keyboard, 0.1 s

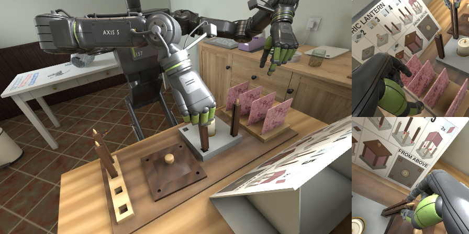R 36 269 342, 7 97 22, 41 18 -89, 5, tips 15 30 124, 16 56 125, 7 45 63, -10 43 56, -22 42 51. L 280 242 562, -23 97 0, 4 1 100, 35, tips 15 -12 125, 15 -81 125, 6 -43 74, -10 -40 66, -21 -39 59. Base. Camera 1277, -7 59 81, 99 12 0

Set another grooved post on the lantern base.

R> a1 f1 s1 x5
